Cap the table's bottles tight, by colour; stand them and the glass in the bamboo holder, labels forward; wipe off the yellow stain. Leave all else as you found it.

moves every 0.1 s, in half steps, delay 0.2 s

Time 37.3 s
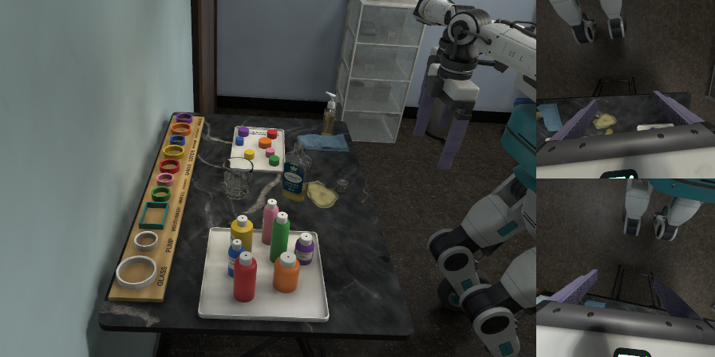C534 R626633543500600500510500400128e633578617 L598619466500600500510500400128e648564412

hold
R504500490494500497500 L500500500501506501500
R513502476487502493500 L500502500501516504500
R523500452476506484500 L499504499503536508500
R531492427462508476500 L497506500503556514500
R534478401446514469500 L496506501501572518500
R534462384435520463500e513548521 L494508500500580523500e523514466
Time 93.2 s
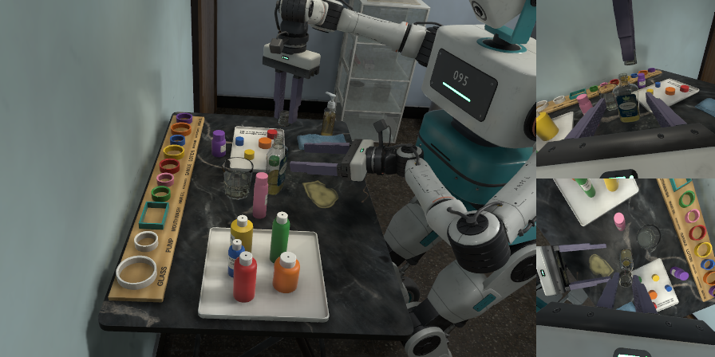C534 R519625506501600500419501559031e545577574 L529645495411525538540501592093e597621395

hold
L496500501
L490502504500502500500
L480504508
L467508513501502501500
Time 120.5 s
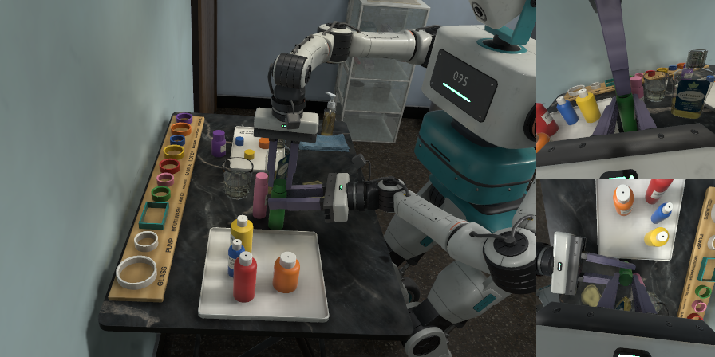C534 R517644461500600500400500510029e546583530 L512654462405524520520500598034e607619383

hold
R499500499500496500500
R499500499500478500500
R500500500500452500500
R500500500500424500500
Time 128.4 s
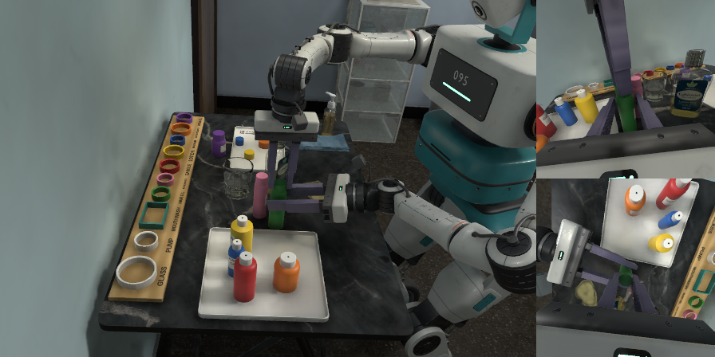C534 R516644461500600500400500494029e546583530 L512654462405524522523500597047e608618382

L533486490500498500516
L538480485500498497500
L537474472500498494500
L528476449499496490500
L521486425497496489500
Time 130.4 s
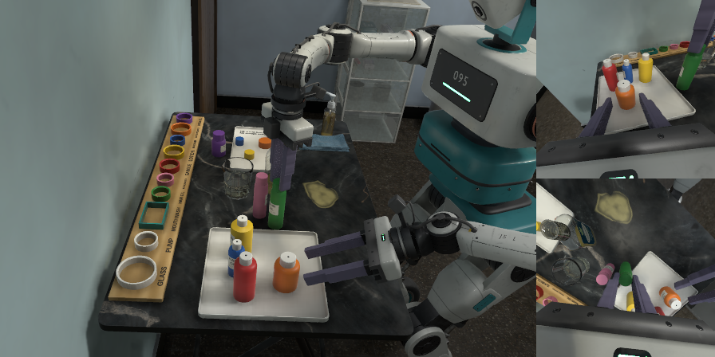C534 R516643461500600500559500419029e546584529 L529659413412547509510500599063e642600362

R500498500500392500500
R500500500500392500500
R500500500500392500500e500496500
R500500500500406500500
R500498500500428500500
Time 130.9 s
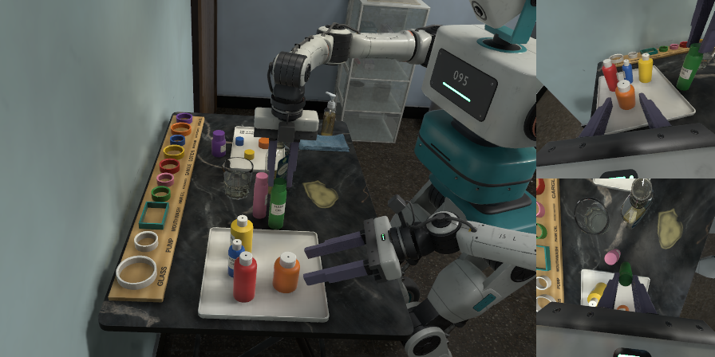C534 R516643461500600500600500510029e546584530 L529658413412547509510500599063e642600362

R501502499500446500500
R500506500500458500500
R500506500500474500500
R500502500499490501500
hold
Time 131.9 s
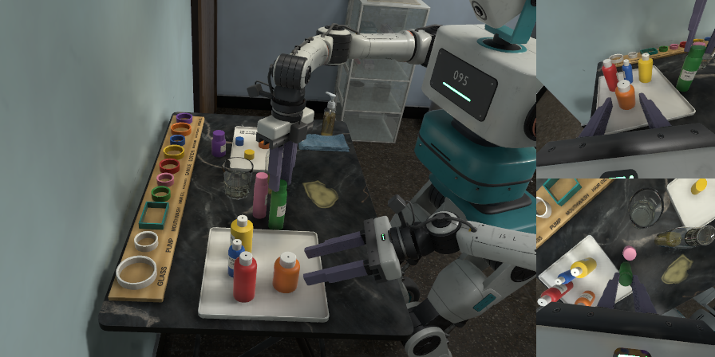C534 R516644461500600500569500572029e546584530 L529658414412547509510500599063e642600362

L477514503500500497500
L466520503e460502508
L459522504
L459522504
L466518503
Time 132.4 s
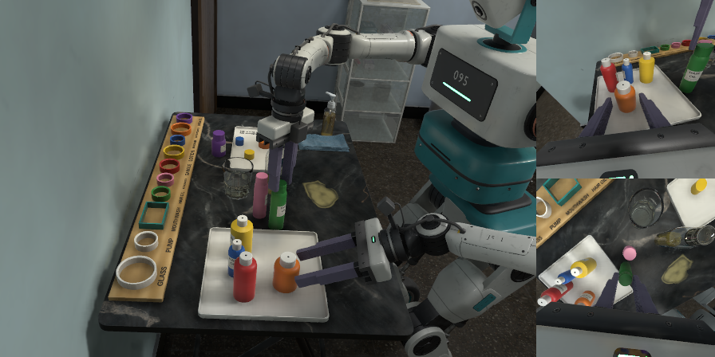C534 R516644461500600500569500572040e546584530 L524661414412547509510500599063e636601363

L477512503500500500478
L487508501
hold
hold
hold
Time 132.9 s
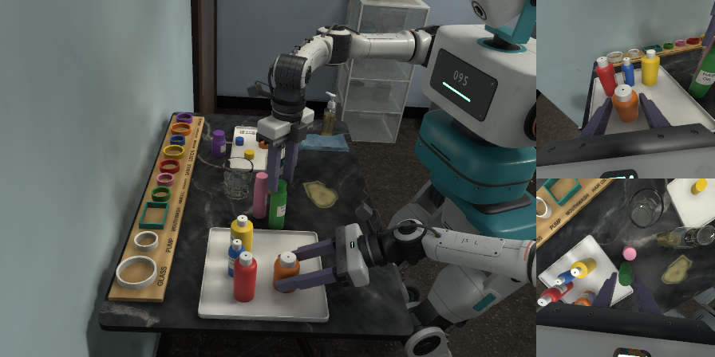C534 R516644461500600500569500572040e546584530 L516666415413548509510500599063e629604366

R500494500 L500494500
R500484500 L500486500
R500462500 L500468500
R500440500500500500512 L500450500
R500432508e504460501 L503438508
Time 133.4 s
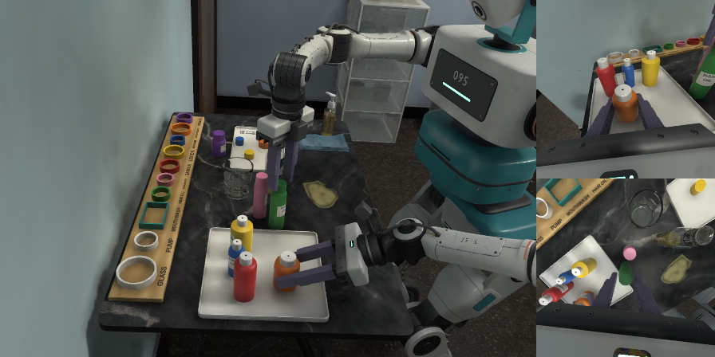C534 R516643461500600500569500572040e546584530 L516665415413548509510500599049e629603365

R500436525e499460516 L507436521500502500500
R496454555 L517454545500508500500
R494478588 L528480571500512500500
R493496612 L534498591501516501500
R493504623e490508617 L539506602501518501500
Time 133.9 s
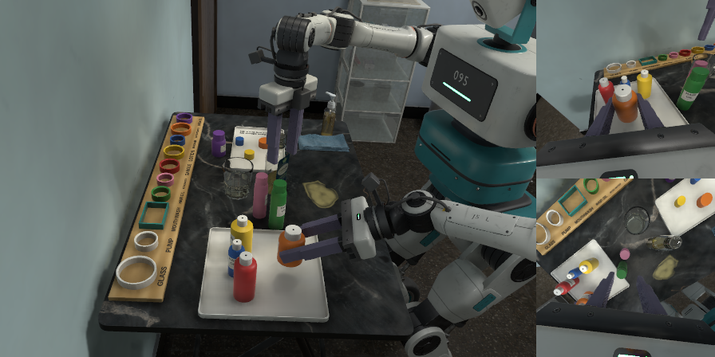C534 R516627467500600500569500572052e546575535 L518650420413548511513500599049e630595364

R493508623e500512616 L542508605500518500500
R493512623e508516610 L542510605500518500500
R493526620e518518609 L541512603500518500500
R493542615 L541512603500518500500
R493556609 L542510605500518500500
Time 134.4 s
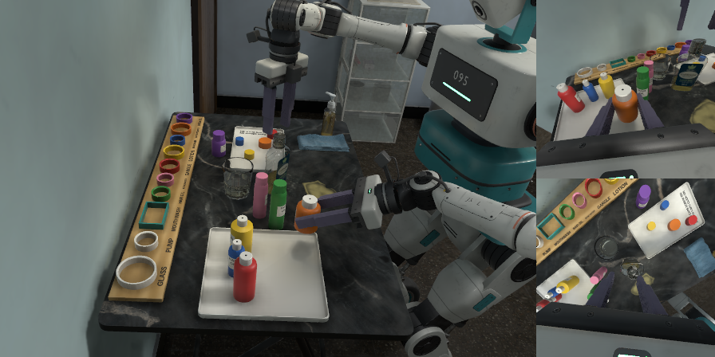C534 R514627497499600499569501572052e544578567 L527651444415547524527500596049e622600367

R493566606 L541510603500518500500
R494570605 L532510603500518500500
R494570602 L521510606501518501500
R494570599 L507510606501518499500
R494566596e544516558 L494510607501518499500e435512573
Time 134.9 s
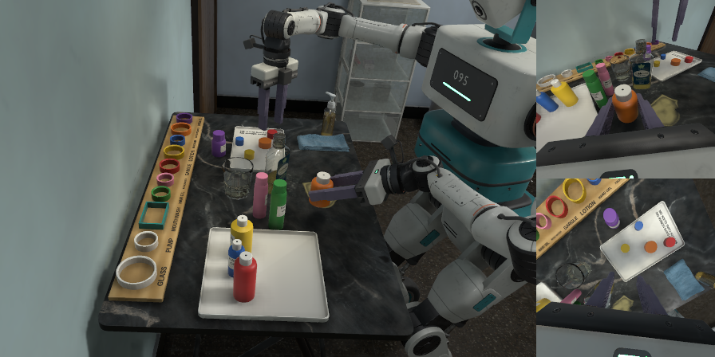C534 R512641528500600500569500572052e552587593 L539654473420548537543500590049e608608378

R496552578e537508542 L489510607500518500500e439508575
R497534551 L489512607500518500500e448510578
R499518527 L487510609500518500500e453508581
L487510609501518501500e459506583
R499502501 L487510609501518501500e465502583
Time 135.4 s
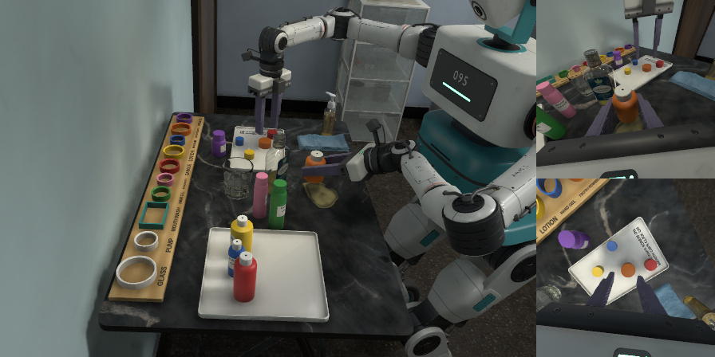C534 R510659553500600500569500572052e563592607 L538658506429548552559500581049e591612398

L487510606500518500500e470500583
L489512596501516499500
L489516582501512499500
L493520555500510500500
L497524525
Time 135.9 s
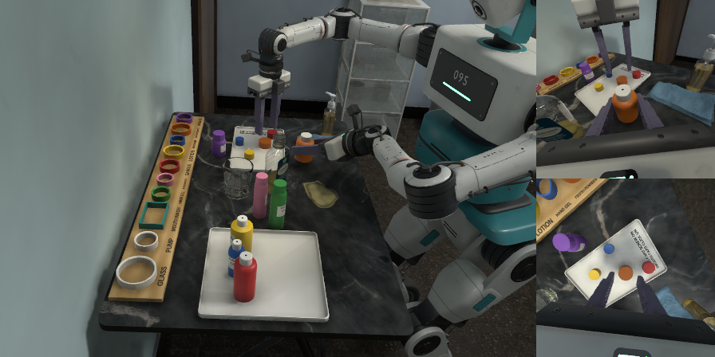C534 R510660555500600500569500572052e563592607 L534660534437547562570500571049e581613420

L499522507
L499516501
hold
L501502499
hold
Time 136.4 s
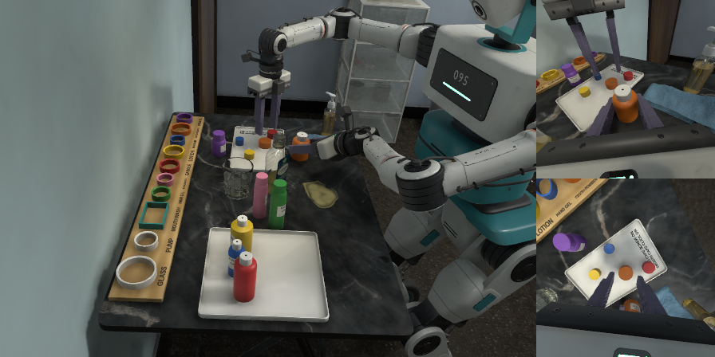C534 R510660555500600500569500572052e563592607 L533666544441547565574500567049e581616428

hold
L499500499500500500514
hold
hold
hold
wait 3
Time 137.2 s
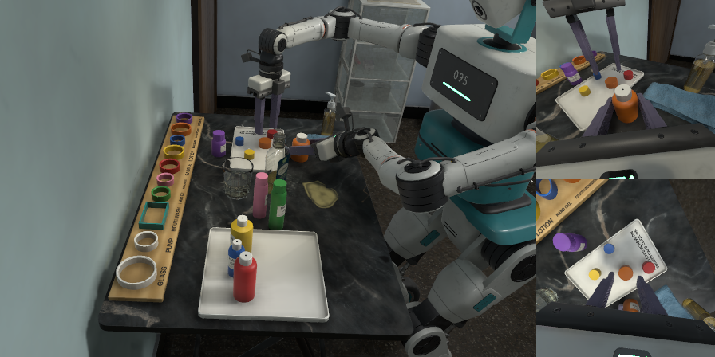C534 R510660555500600500569500572052e563592607 L533667544441547565574500567063e581616428

R500504500 L503498497
R500510500 L508494492
R500522500 L517486480
R500532500 L524478468
R500536500 L527472451500496500500
R500536500 L524468431499492499496
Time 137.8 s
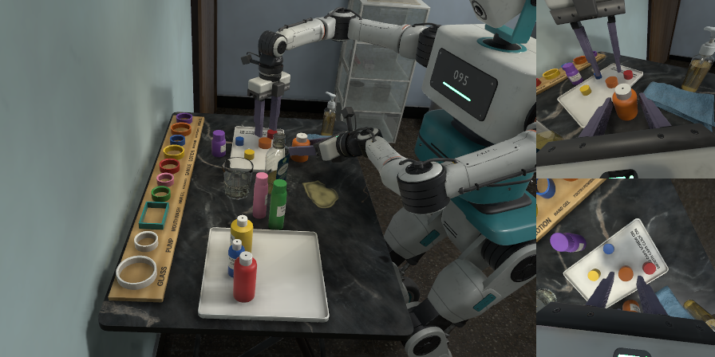C534 R510662555500600500569500572052e563593607 L535665542441547565574500567063e581615425

R500528500 L517466410497486500500
R500518500500500500475 L509464393497480500500
R500510500 L502462383497478500500
L497462376497476500500
L492462376497476500500
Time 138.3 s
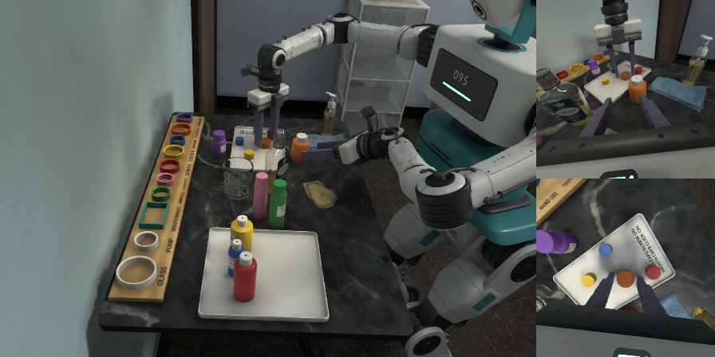C534 R510670555500600500569500572052e563595607 L541656520435548558567501574060e585610407

L487462377497476503500
L475464381499476504500
L456466385500476506500
L439466391500476506500
L429466395500476506500
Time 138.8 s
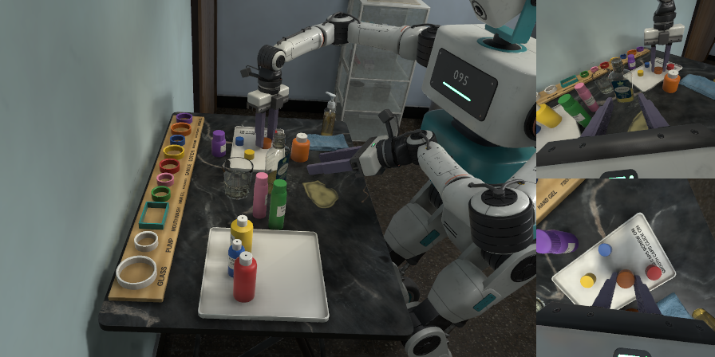C534 R510671555500600500569500572039e563596607 L539646490424548544551503586059e598601385

R500496500 L424466395501476507500
R500490500 L425468394503476508500
R500476500 L429470398504478510500
R500460500 L432474404503478511500
R504444499 L444492421503480511500
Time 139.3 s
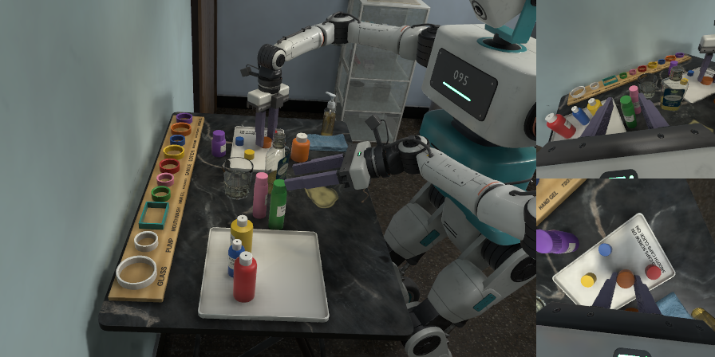C534 R510670555500600500569500572039e563595607 L519636457412542524528504596059e610595374

R508434494 L459520442504482510500
R524436484 L476548465504482510500
R547444473 L490570484503484511500
R569458459 L499578496503486511500
R586472448e503488503 L501574499504488510500
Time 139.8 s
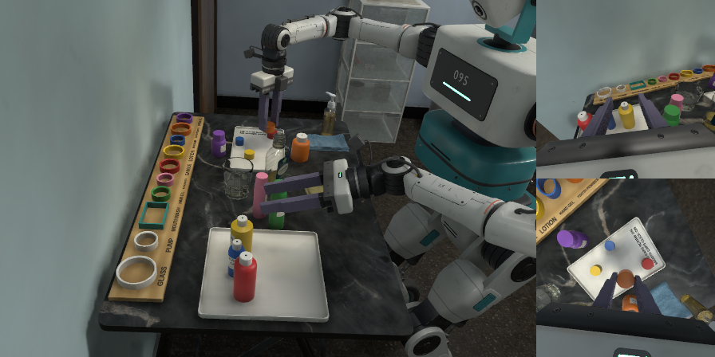C534 R513655553500600500569500572039e564591608 L506638438406533508510502599059e613601372

R591482446e499488501 L501558499503492508500
R582488452 L500538497501494504500
R562492463 L500518500
R540494475 L500506500
R521498487 L500502500500500500500
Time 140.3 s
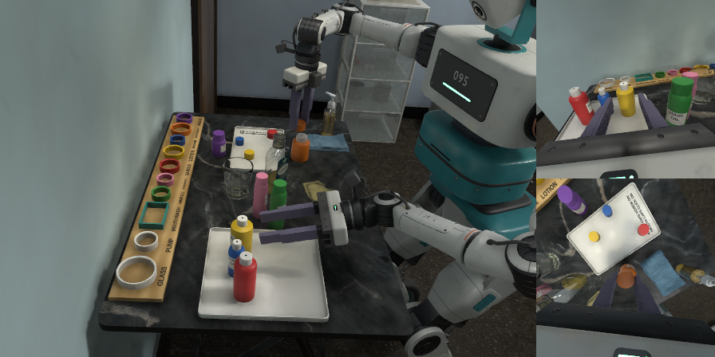C534 R535647540499600500569500572039e565588609 L506655437403525500500500600059e612617378

R507500496
hold
hold
R493508507
R484518516
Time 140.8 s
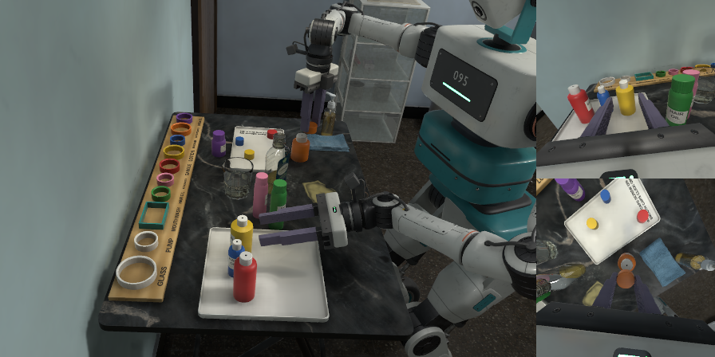C534 R540646537500600500569500572039e564588608 L506656437403525500500500600059e612617378

R480520520
R482520518
R489518508
R497518503
R500520500
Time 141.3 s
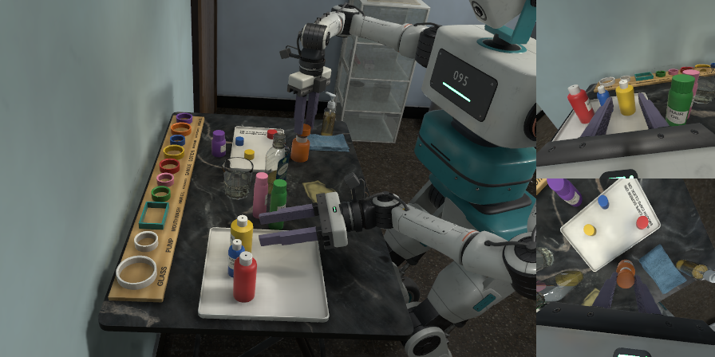C534 R536650541501600500569500572039e565590610 L506656437403525500500500600059e612617378

R500518500
R500510500
hold
hold
R500504500
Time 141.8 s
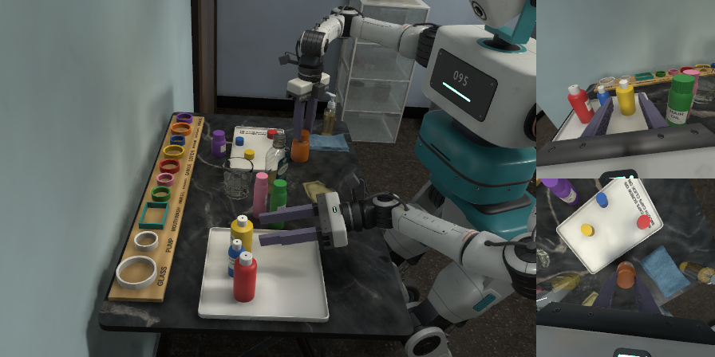C534 R536655541500600500569500572039e566591610 L506656437403525500500500600059e612617378

R500510500
R500516500
R500520500
R500526500
R500534500
R500540500
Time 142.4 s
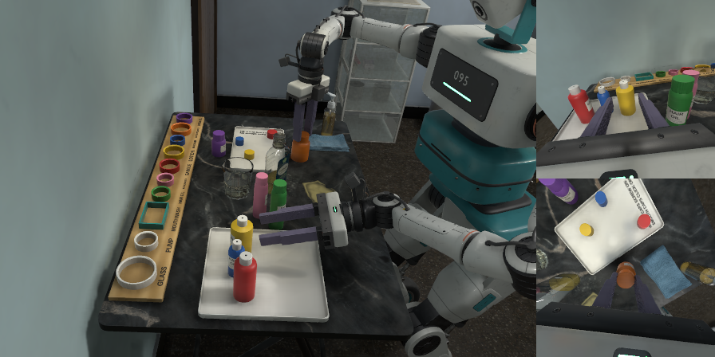C534 R536656541500600500569500572039e566592610 L506656437403525500500500600059e612617378

R500542500
R500540500
R500538500
hold
hold
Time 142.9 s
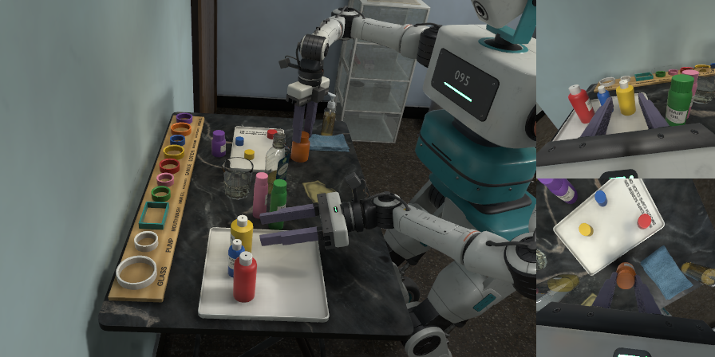C534 R536657541500600500569500572039e566592610 L506656437403525500500500600059e612617378

R500526500
R500518500
R500510500
R500502500
R500500500
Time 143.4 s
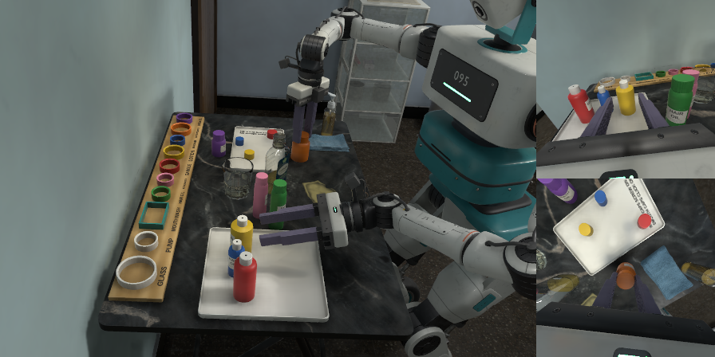C534 R536658541500600500569500572039e566592610 L506656437403525500500500600059e612617378

hold
hold
hold
L492504500
L482506499
L469508500499500501500
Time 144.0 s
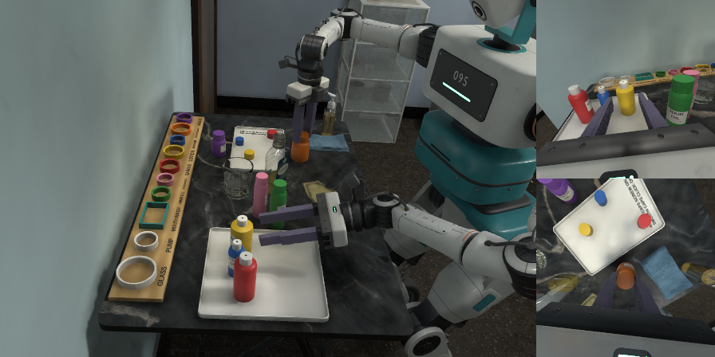C534 R536657541500600500569500572039e566592610 L506656437403525500500500600059e612617378

L459510501
L455512500
L458512500
L467508501
L480504500500500500478
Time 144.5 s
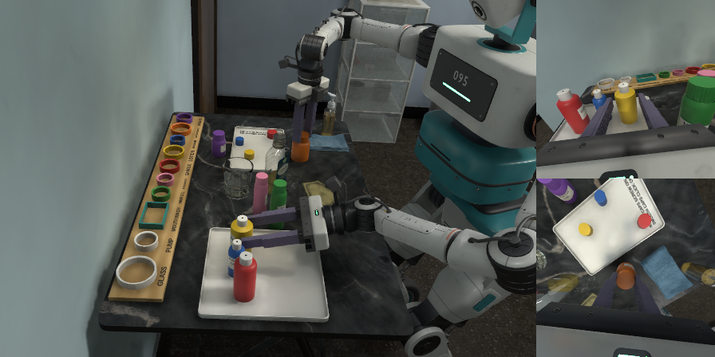C534 R536657541500600500569500572039e566592610 L495659436403524499499501600059e608618382

L492502500
hold
hold
L500500500
R500494500 L500496500
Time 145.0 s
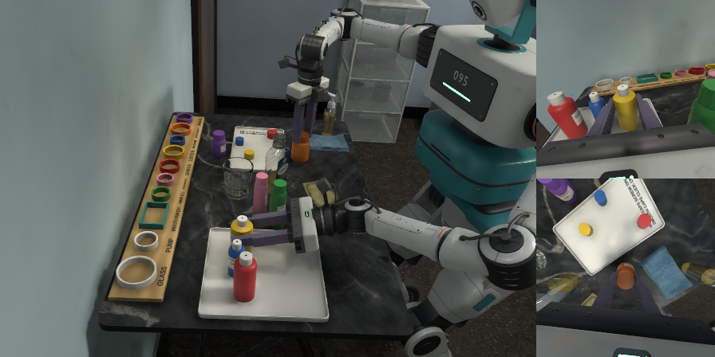C534 R536657541500600500569500572039e566592610 L492660437403524500500501600045e605619384

R500486500500502500500 L500488500
R497474500500508500500 L500470500500502500490e497478492
R492464503500518500500 L500454500500504500500e499466484
R475460508500530500500 L500436503500508500500e501456479
R455462514500542500500 L500424506500510500500
R432474523500554500500e487486490 L501416504500512500500
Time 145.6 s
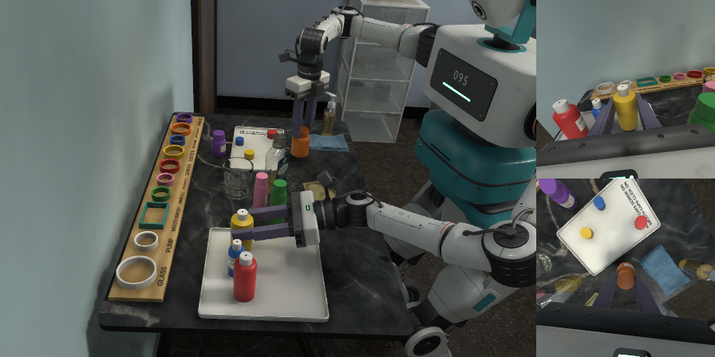C534 R535652541500600500574500567039e566591610 L492654436403525501501501600044e605615383

R414488530501562501500 L503414508501514501500
R404494534501566501500 L510416521501514501500
R401498534501566501500 L520424534500514500500
R397500535500566503500 L532432550500516500500
R397502535500566503500 L544440564500518500500
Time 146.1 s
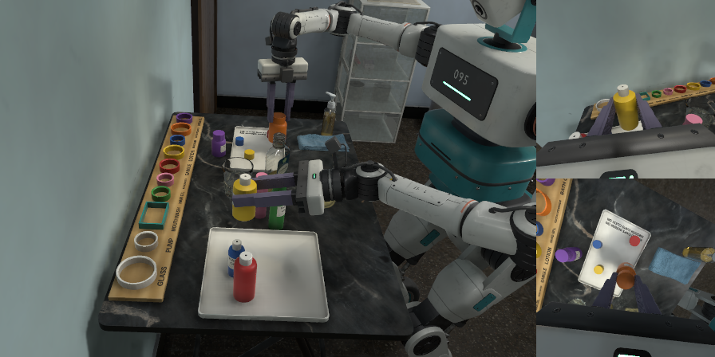C534 R515646548501600500598499521039e562588606 L493632439404525512513500599044e607600376

R398502534501566501500 L549452575499518501500
R401502534503566503500e463490443 L554468579500516500500e494488500
R414512530501562504500e469494446 L555492581501516501500e487496510
R428522524501556504500e473502448 L554510582501518501500e483508514
R452532517501544501500 L554532579500518500500
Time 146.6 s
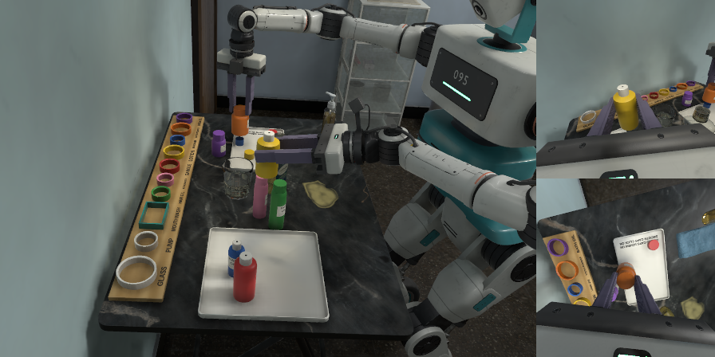C534 R490647556502600499593498464039e552588593 L503617455407525526527501596044e607591375

R473538510501532501500 L551550574500518500500
R487536504501518501500 L544560564500516500500
R496526501 L535568552500516500500
R499516499500502500500 L523578531500516500500
R499508499 L514582517500516500500
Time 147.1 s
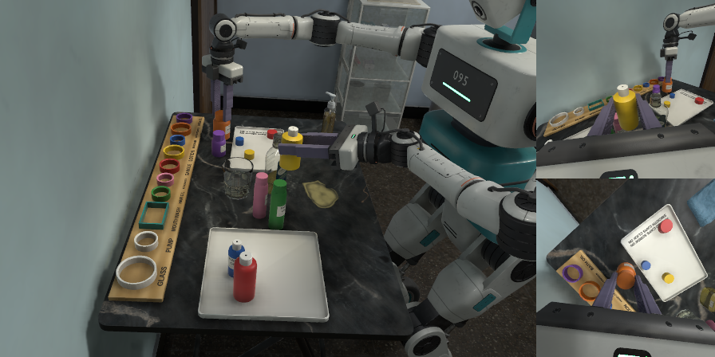C534 R476655561501600500569500428039e548590583 L519627478413525542543500590044e602599380

R501504499 L507582507500514500500
L504582504500512500500
L501572501500510500500
R500502500500500500500 L501560501500508500500
L500542500
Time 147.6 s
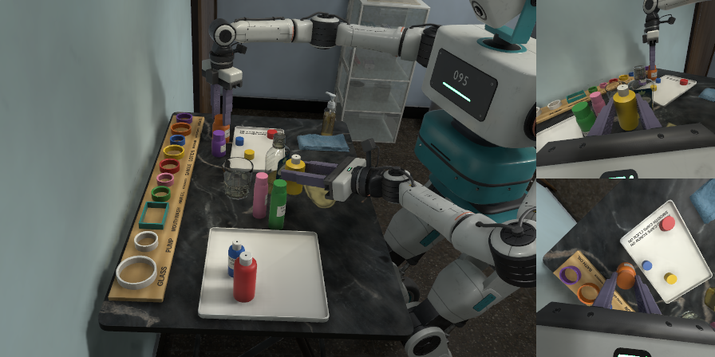C534 R476658561500600500569500427039e548591583 L522649484419524554555500583044e607615381

L500528500
L501516501
L500508500
hold
hold
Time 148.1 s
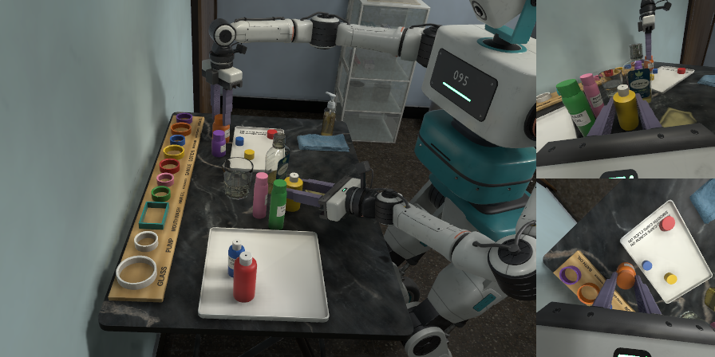C534 R476658561500600500569500427039e548591583 L523661484421524557558500581044e610622382

hold
R501502501500500500512 L500504500500500500514
hold
hold
hold
hold
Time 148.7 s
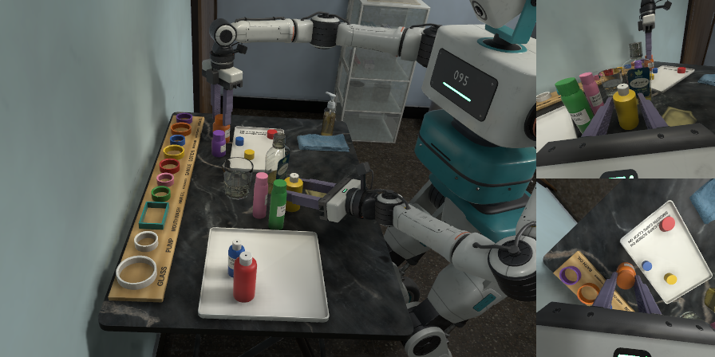C534 R476658561500600500569500427039e548591583 L523661484421524556558501581058e611623383

L500498500
R499496499
R499490499 L506498494
R500482500 L514494489
R503468497500496500500 L528490480
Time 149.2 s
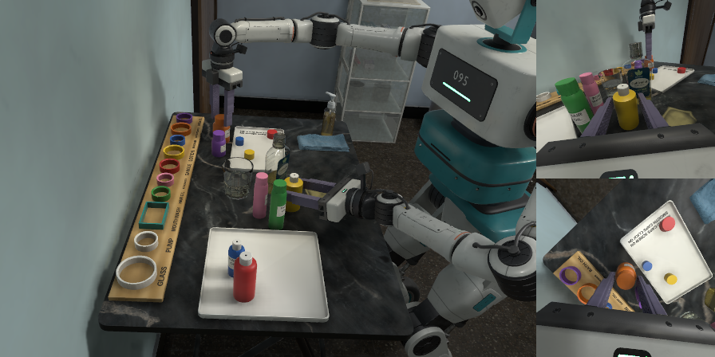C534 R476657561500600500569500427051e548591583 L523661484421524557558500581058e611623383

R507458490500492500492 L535482473501500499496
R521466476500488500500 L535468473503498494500
R537486460500482500500 L528452477501496490500
R555514442500478500500 L516436487503494486500
R568536427500476500500e513514527 L504424493504492484500
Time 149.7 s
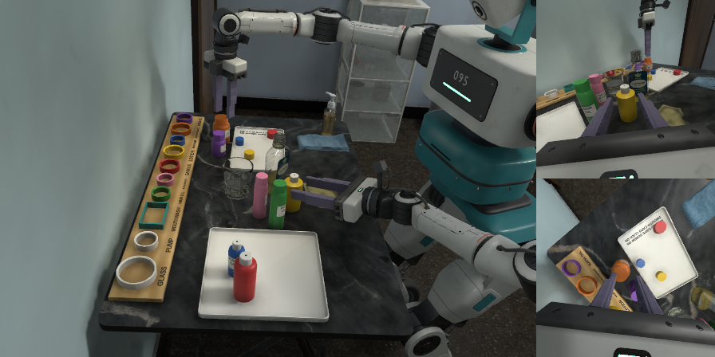C534 R479649557500600500574500432043e548588584 L531655477421526556557498582054e616619376

R567544425499476499500e508512517 L501424490504490482500
R559540435499480499500 L503430480506488480500
R542528452499486499500 L503448455506486477500
R525516472499490499500 L504468428506486477500e544426470
R513508487 L507490400506484477500
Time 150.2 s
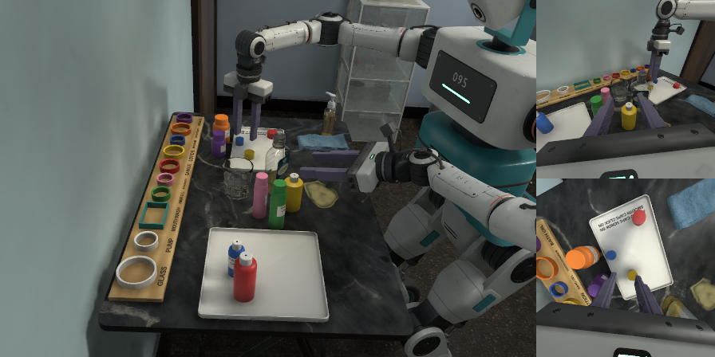C534 R496658539499600501586501449043e551592590 L533635473421537550548485586054e613598372

L507504380506482477500
L506510373509482477500
L507510371509480477500
L507510371506478477500
L509510373504478479500
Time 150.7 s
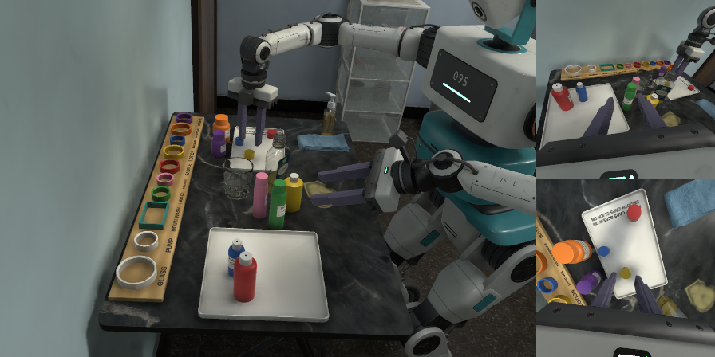C534 R498660537500600500588500452043e551593590 L535634442423550540528470591054e634583363

L509512373506478480500e565518494
L510512371506476480500
L512512370504476479500
L507508374504476482500
L507508383504478484500
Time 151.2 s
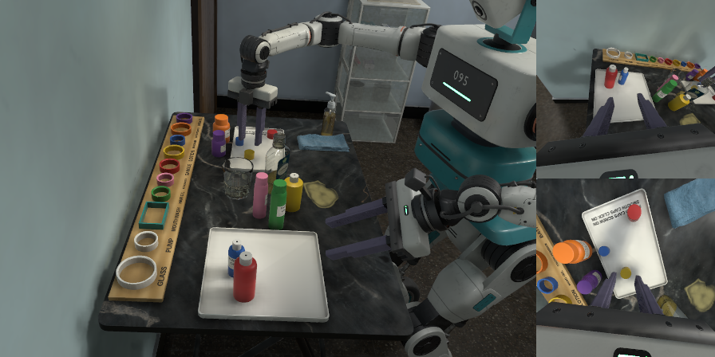C534 R498660537500600500588500452043e551592590 L537637410426561528504462593054e654583361

L507508397501480487500
L506506426500484492500
L503504455500490494500
L501502479500494497500
hold
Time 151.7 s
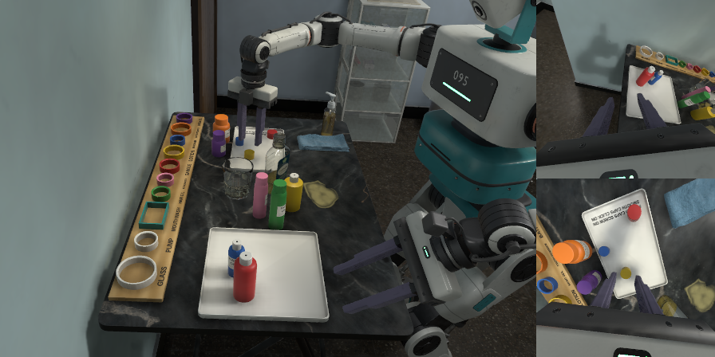C534 R498660537500600500588500452043e551592590 L539638380431570517481460590054e661585361

hold
R500508500
R500516500
R500526500
R501534499
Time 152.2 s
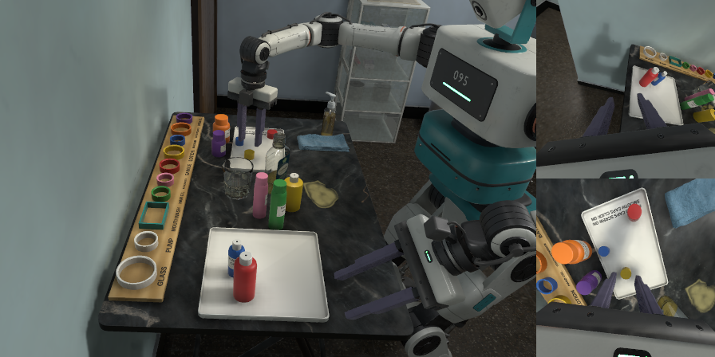C534 R498660537500600500588500452043e551593590 L540639378431571515479460589054e661585361

R501538499
R500534500
R500524500
R500514500500500500475
hold
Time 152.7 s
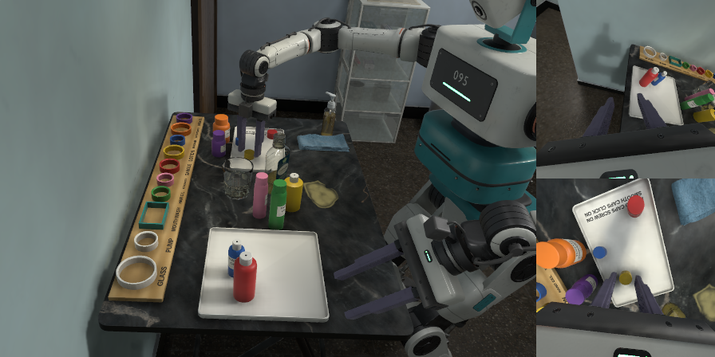C534 R498670537500600500588500452043e551596590 L540639378431571515479460589054e661585361

R500502500
hold
hold
hold
hold
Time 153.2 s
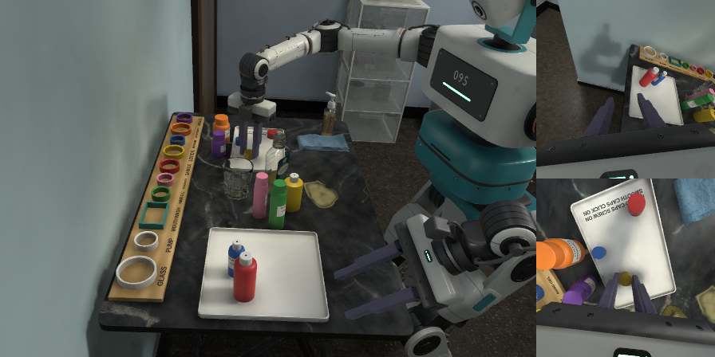C534 R498671537500600500588500452029e551597590 L540639378431571515479460589054e661585361

R500492500
R500482500
R500464500
R500446500
R500428500
R500418500
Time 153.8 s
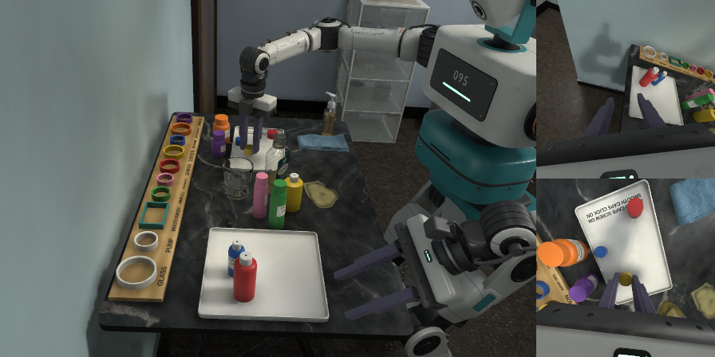C534 R498667537500600500588500452029e551596590 L540639378431571515479460589054e661585361

R500414500
R503412497
R509416483
R516422462e490462476
R526428438
